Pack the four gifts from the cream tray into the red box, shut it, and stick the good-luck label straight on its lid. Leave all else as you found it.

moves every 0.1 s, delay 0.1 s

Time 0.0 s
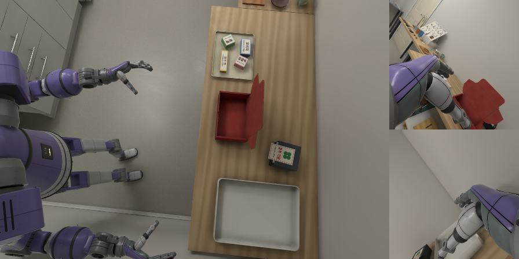C578 R471698194584518552555472421096t515488623i521606624m504606625r487607622e344701190 L444699345587518454452509413096t515512623i521394624m504394625r487393622e317705333

hold
R500504500 L500504500
R499511500500500501500e500506503 L499512500500500501500e500508495
R499519500500500502500e499513505 L499520500500500502500e500516492
R499526499e500518505 L499526500e501522492
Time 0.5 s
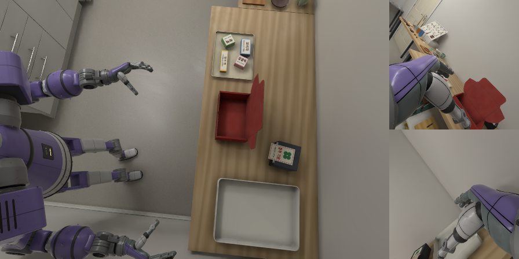C578 R471701194583519552555473421096t515488623i521606624m504606625r487607622e344702191 L443703345587519454452508413096t515512623i521394624m504394625r487393622e317706332

R500525500e501520506 L500524499e501521494
R500527500e501521506 L500527500e500521495
R500522500e501520505 L500523500e501521496
R500520500e501520503 L500520500e501521497
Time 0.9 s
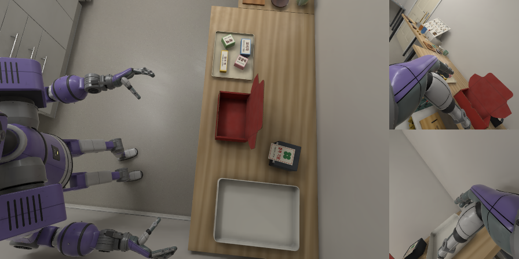C578 R471713193583519552556473421096t515488623i521606624m504606625r487607622e344710193 L443714344587519454452508413096t515512623i521394624m504394625r487393622e317715329

R500519500e501520502 L500518500e501522497
R501519500e501520502 L501518500e501522497
R501518500500500499500e501520502 L501518500500500499500e501521497
R500518500e501519502 L501518500e501520497
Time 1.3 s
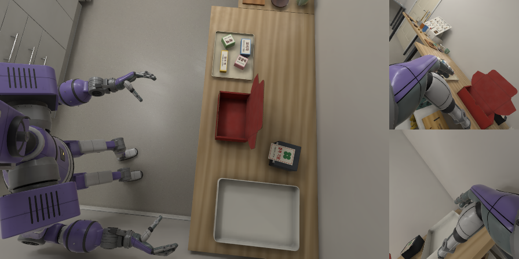C578 R471721193583519552556473421096t515488623i521606624m504606625r487607622e344718194 L443722344587519454452508413096t515512623i521394624m504394625r487393622e318724328

R500518500500500499500e500519502 L500518501e501520497
R501515501e501519501 L500514500500500499500e502521496
R501508501500500499500e501516501 L501508500e502518495
L501502500
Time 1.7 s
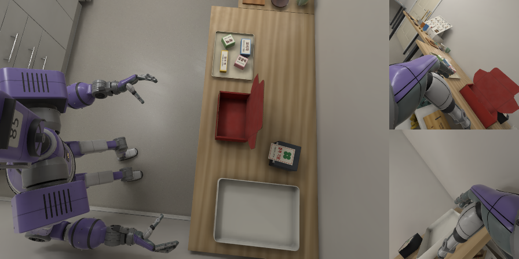C578 R471727193583518552555473421096t515488623i521606624m504606625r487607622e344726195 L443728344587518454452509413096t515512623i521394624m504394625r487393622e318732327

hold
hold
hold
hold
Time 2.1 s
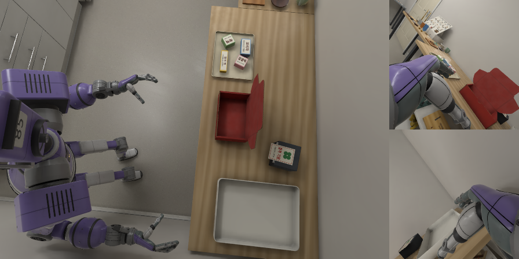C578 R471727194583518552555472421096t515488623i521606624m504606625r487607622e344728195 L444728344587518454452509413096t515512623i521394624m504394625r487393622e319735326

B500501500
B502503498
B504507495
B507511493
B509515491
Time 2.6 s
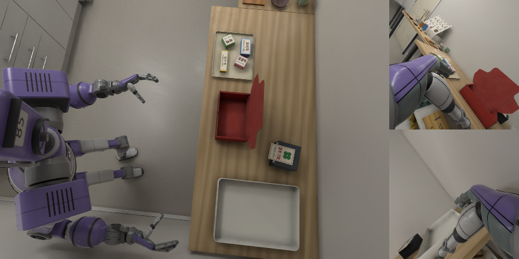C578 R471728194584518551554472421096t515488623i521606624m504606625r487607622e344728197 L445728346587518453451509413096t515512623i521394624m504394625r487393622e320735328

B512519488
B514522486
B516525483
B518528482
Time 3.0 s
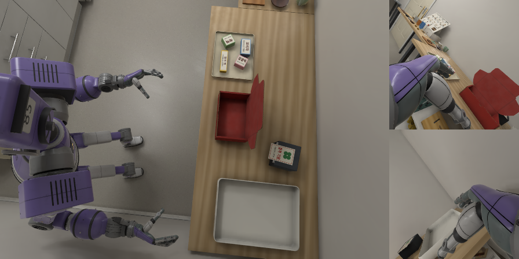C578 R471728200586518548551472419096t515488623i521606624m504606625r487607622e345728206 L450729352585518450448509415096t515512623i521394624m504394625r487393622e324735337

R500500500 B520531480
B521533479
B522534478
B524537476
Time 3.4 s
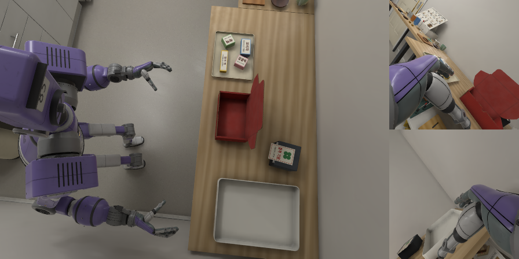C578 R472728208588518543547472416096t515488623i521606624m504606625r487607622e346728221 L460729361582518445443509418096t515512623i521394624m504394625r487393622e333735353

B524538475
B524538475
B525539475
B526540474
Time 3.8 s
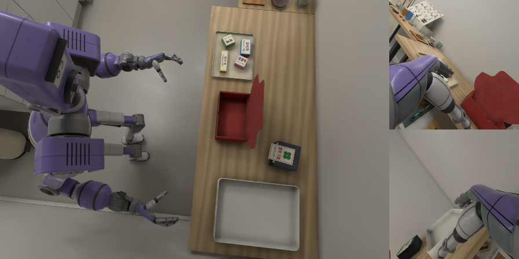C578 R473727218591518536540472413096t515488623i521606624m504606625r487607622e348728240 L472728372578518439437509423096t515512623i521394624m504394625r487393622e345735373

B525538475
B524538475
B524537476
B523536477
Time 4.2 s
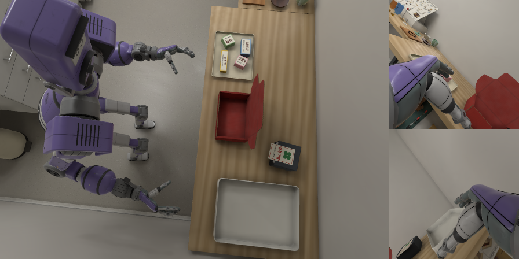C578 R475728228594518530534472410096t515488623i521606624m504606625r487607622e352728259 L486728381573518434432509427096t515512623i521394624m504394625r487393622e359735392

B521533478
B520532479
B519530481
B517526483
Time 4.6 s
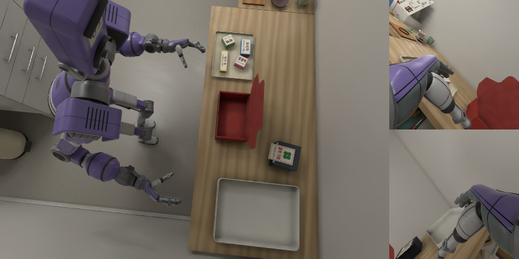C578 R478728237596518524528472408096t515488623i521606624m504606625r487607622e357728276 L498729389568518429427509432096t515512623i521394624m504394625r487393622e372735408

B514523485
B512520487
B510516490
B508512492
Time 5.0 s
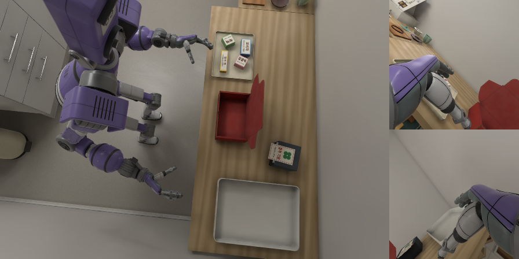C578 R480727243596518519524472407096t515488623i521606624m504606625r487607622e361728287 L506729394565518426424509435096t515512623i521394624m504394625r487393622e382735419

B506508495
B503504497
hold
hold
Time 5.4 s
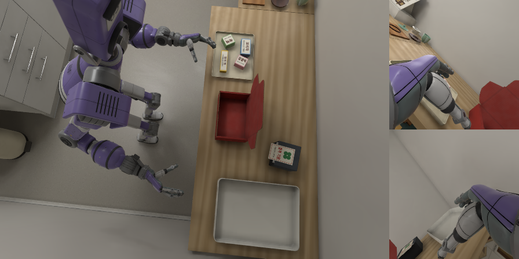C578 R481728244597518518523472407096t515488623i521606624m504606625r487607622e363728292 L510729395564518426424509436096t515512623i521394624m504394625r487393622e386735423

hold
hold
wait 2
Li501500500r500508501
Li502500500m501500500r500538496
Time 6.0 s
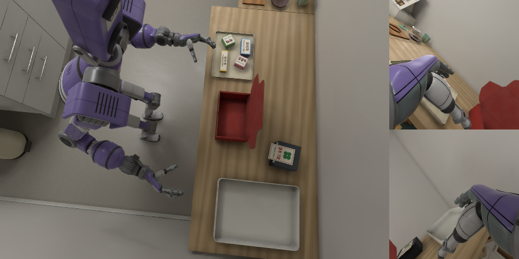C578 R480728244597518518523472407096t515488623i521606624m504606625r487607622e363728292 L509729395564518426424509436096t515512623i521394624m504394625r487393622e386735423

Lm502500500r502563471
Li502500500r502553451
Lr503526455
Lr501504474
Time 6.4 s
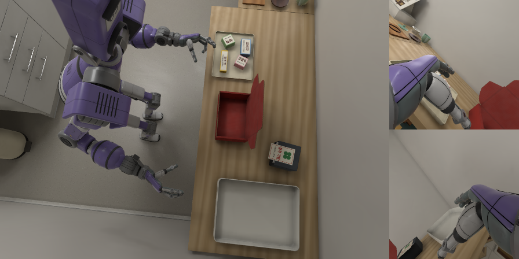C578 R480728244597518518523472407096t515488623i521606624m504606625r487607622e363728292 L509729395564518426424509436096t515512623i523395624m506394625r489456594e386735423

hold
Lr500499495
R503499503499497502500t500505501i500495501m500494500r500495500 L505501505502501502500t500495501i500509501m500506500
R510497507497492505500t500511501i500489501m500489500r500489500 L513504515506502505500t500489501i500514501m500511500
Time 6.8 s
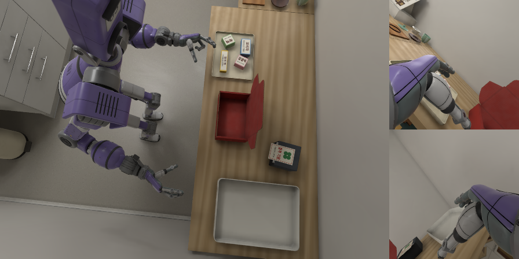C578 R480728244597518518523472407096t515488623i521606624m504606625r487607622e363728292 L509729395564518426424509436096t515512623i524395624m506394625r490460567e386735423

R515496511495488508500t500511501i500488501m500488500r500488500 L521508524509504508500t500489501i500508500m500512500
R518495513494486509500t500513500i500488500m500488500r500488500 L527510531512505510500t500494500i500504500m500505500
R518496514493486509500t500512500i500489500m500488500r500488500 L530510534514505510500t500495500i500502500m500505500
R518496514493486509500t500512500i500489500m500488500r500488500 L531510534514504511500t500491501i500506501m500504500r500500499
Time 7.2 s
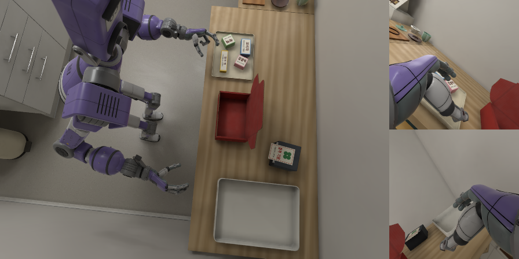C578 R485727248592527529536470412080t515499624i521593626m504595625r488595622e362723277 L515731402559530425420508440080t515501624i524407625m506405625r490460566e397733437

R518496514494485509500t500512500i500489500m500488500r500488500 L531510534514504511500t500498500i500501500m500502500r500501500
R519496514494485509500t500501500i500500499m500499500r500494500 L531510534514505511500
R519495514494486509500t501512499i500494499m500497499r500495500 L530511534514505511500r500500501
R518495514494486510500t499500500i500497500m500497500r500498500 L531511534514505511500
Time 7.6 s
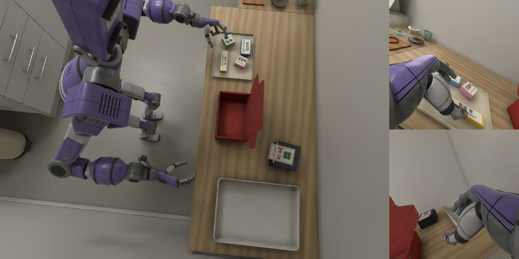C578 R492725255580541544558468425050t515514624i521579626m504580625r488580622e366713257 L528737417547553430415506448071t515496625i524410626m506409625r490460566e414722456

R519495514493486510500t500503500i500495500m500495500r500497500 L529509532514504511500
R519496514493485509500t500501500i500497500m500496500 L525508528512503509500
R519496514494486509500t501515497i500493499m500497499r500498500 L517506519508502506500
R519495514494485510500t500501500i500499500m500498500 L508503510504501503500
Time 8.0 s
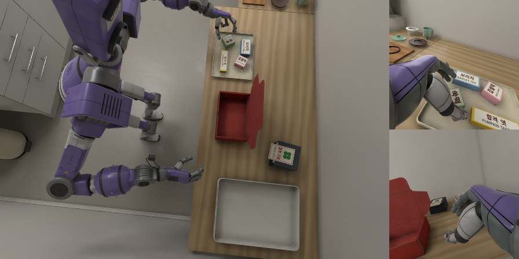C578 R500724262560558555578471444043t515518624i521575625m504576625r488576622e378698238 L540742432531574440411501455074t515498624i524409625m506408625r490460566e430708466

R519495514493486510500t500509499i500495500m500496500
R520496516493485509500t499494502i500503501m500500501
R520496516494486509500t500495501
R520496516494486509500i500503500
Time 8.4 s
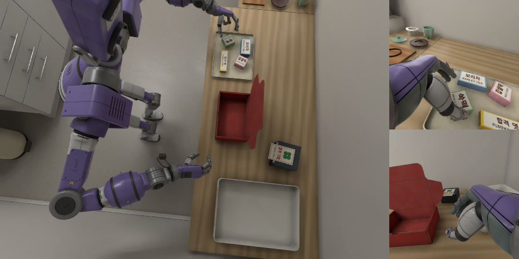C578 R506723267542569559590478462031t515525624i521571625m504573625r488575622e397678226 L542743435528577442410500456074t515498624i524409625m506408625r490460566e433706467

R519495516494486509500
R518496515494486508500
R513496511496490506500
R507498506498495503500
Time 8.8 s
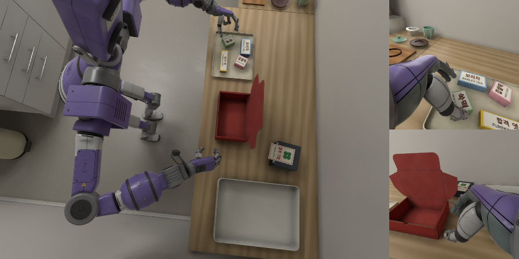C578 R514722275517579559598489486040t515519625i521574625m504574626r488575622e413672224 L542743435528577442410500456074t515498624i524409625m506408625r490460566e433707467

hold
R499500499500500500500
hold
R500500500
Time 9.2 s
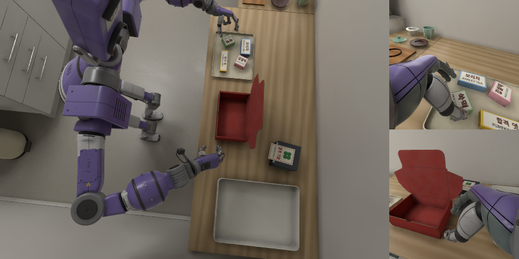C578 R516721277512581558599491491040t515519625i521574625m504574626r488575622e417671224 L542743435528576442410500456074t515498624i524409625m506408625r490460566e432707467

L501505498
L502513496
L503520494500501500500
L503523492
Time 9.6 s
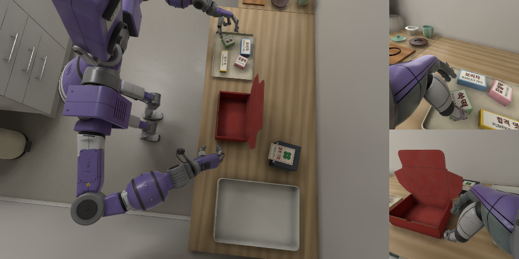C578 R516721277512581558599491491040t515519625i521574625m504574626r488575622e417671224 L543746434528577442410500456074t515498624i524409625m506408625r490460566e433708466

L503522494t500498500m500501500
L501522496t500493500i500503500m500503500r500500498
L500515499t500497500i500502500m500502500r500500499
L500507499t500497500m500502500
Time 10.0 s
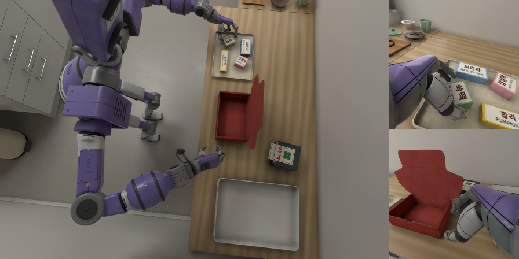C578 R516721277512581558599491491040t515519625i521574625m504574626r488575622e417671224 L544755431528576442410500457071t515496624i524409625m506409625r490460566e434713462

Lt500501500i500501500r500500501
L500500500
Lt500495500i500505500m501505500
Lt500489500i500510500m501511500
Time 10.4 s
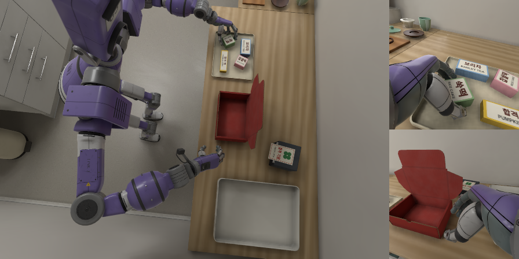C578 R516721277512581558599491491040t515519625i521574625m504574626r488575622e417671224 L544757431528576442410500457067t515494624i524411625m506411625r490460566e434714462

Lt500497500i500501500m500501500
Lt500494500i500503500m500502500r500500498
Lt500501500i500504500r500501500
Lt500501500i500505500m500501500r500500501
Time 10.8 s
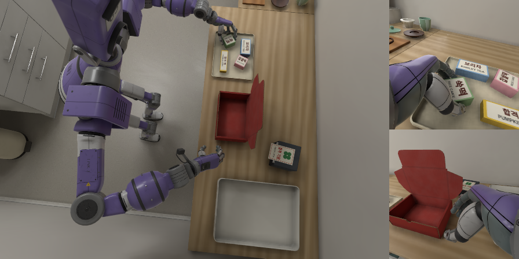C578 R516721277512581558599491491040t515519625i521574625m504574626r488575622e417671224 L544757431528576442410500457055t515487624i524417626m506417625r490460565e434714462

Lt500499500i499500500m500501500r500500501
Lt500492500i499500500m500503500r500499499
Lt501487499i500502500m500505499r500500497
Li500505500r500500497
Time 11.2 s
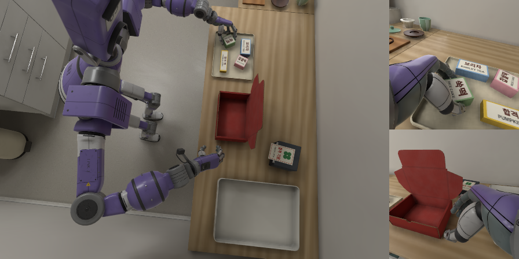C578 R516721277512581558599491491040t515519625i521574625m504574626r488575622e417671224 L544757431528576442410500457053t515486625i523418626m506418626r490460565e434714462

L500493500t500488498i500507499m500506498r500500497
L500480500m500507499r500500497
L501470493500502500500r500500497
L501467480500505500500t501488499r500500497
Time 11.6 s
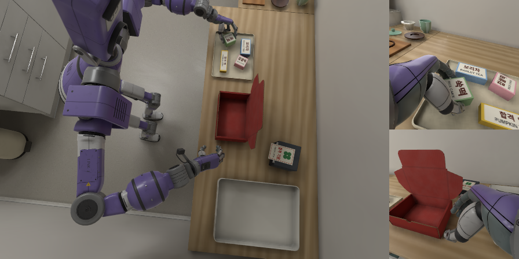C578 R516721277512581558599491491040t515519625i521574625m504574626r488575622e417671224 L544753431528576442410500457051t515485624i524419625m507419625r490460562e434713463

L502473466500509500500
L502483455500512500500r500499497
L502490450500513500500
L502492448500513500500
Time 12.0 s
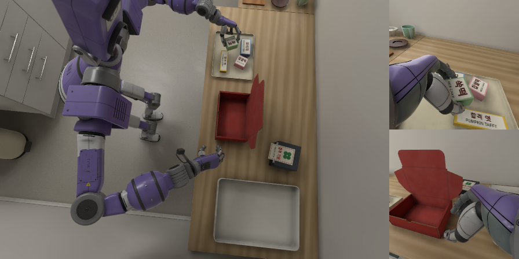C578 R516721277512581558599491491040t515519625i521574625m504574626r488575622e417671224 L544743419521577439406500467051t515485624i524419625m507419625r490459559e439711463

L502492447500513500500m499506499r500499499
L502492447500513500500
L502492447499513500500
L502492448499513500500t502488498r500499499
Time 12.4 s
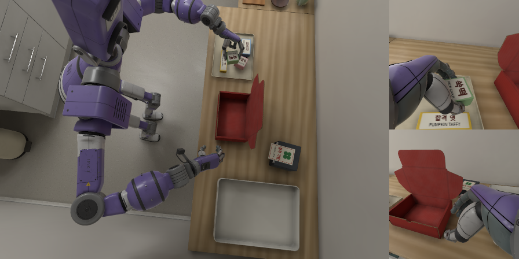C578 R516721277512581558599491491040t515519625i521574625m504574626r488575622e417671224 L545739393508577437401500488051t515485625i524419625m506419625r490458557e449716456

L501493447500512500500
L501494447500510500500
L500495446500508500500
L499496446500506500500
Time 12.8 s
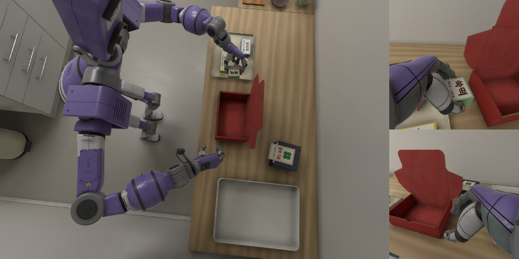C578 R516721277512581558599491491040t515519625i521574625m504574626r488575622e417671224 L546736371497577436400499504051t516485624i524419625m506419625r490457556e461720445

L498498447500504499500
L497500446
L497501446
L497501446
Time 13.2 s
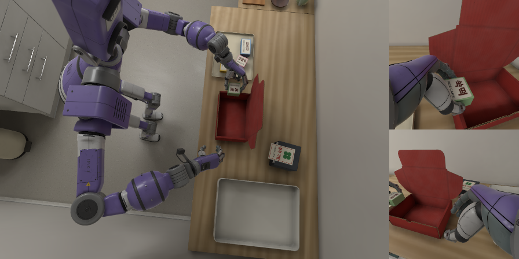C578 R516721277512581558599491491040t515519625i521574625m504574626r488575622e417671224 L545736348494577436400500509051t516485624i524419625m506419625r490457556e469724431

L497501446e513504462
L497501448
L496501448t500488499
L496501448
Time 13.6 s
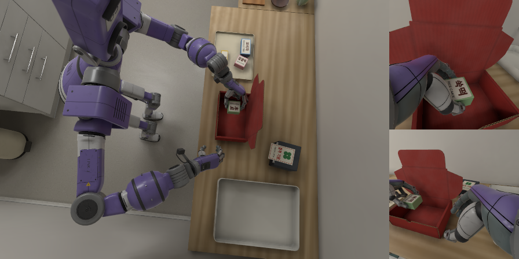C578 R516721277512581558599491491040t515519625i521574625m504574626r488575622e417671224 L544736326494577436400500509051t516485624i524419625m506419625r490457556e475726414

L497501450
L498500458
L498500471
L499500488
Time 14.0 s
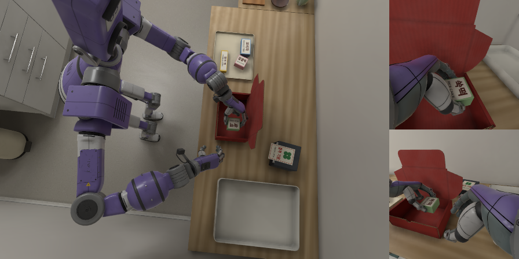C578 R516721277512581558599491491040t515519625i521574625m504574626r488575622e417671224 L543737306494577436400500510051t515485624i524419625m506419625r490457556e478726397

hold
hold
hold
L500514500
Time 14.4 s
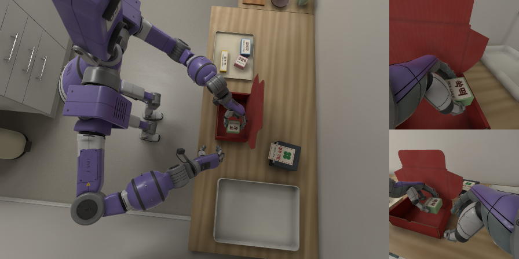C578 R516721277512581558599491491040t515519625i521574625m504574626r488575622e417671224 L543737305494577436400500509051t515485624i524419625m506419625r490457556e478725395

L501528500
L501537500e492508503
L501537500
L501532501
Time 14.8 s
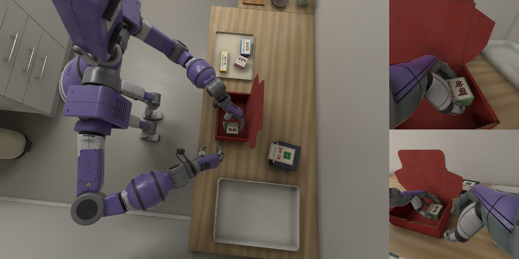C578 R516721277512581558599491491040t515519625i521574625m504574626r488575622e417671224 L543748305494577436400500509051t515485624i524419625m506419625r490457556e475728395

L499524500t500491499i500504500m500504499
L499514500t500497500i500501500m500501500
Lt500501500i500499500m500499500
Lt500501500i500499500m500499500
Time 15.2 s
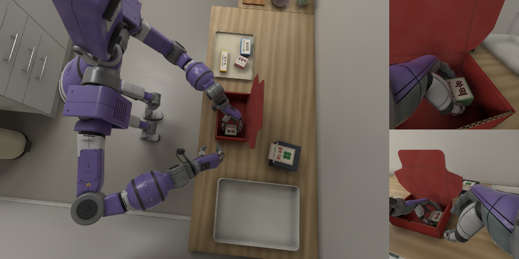C578 R516721277512581558599491491040t515519625i521574625m504574626r488575622e417671224 L544757305494577436400500509052t515486624i524418625m506418625r490457556e473730395

Lt500502500i500498500m500498500
Lt500502500i500498500m500498500
Lt500506500i500495500m500495500r500501502
Lt500506500i500496500m500496500r500501505
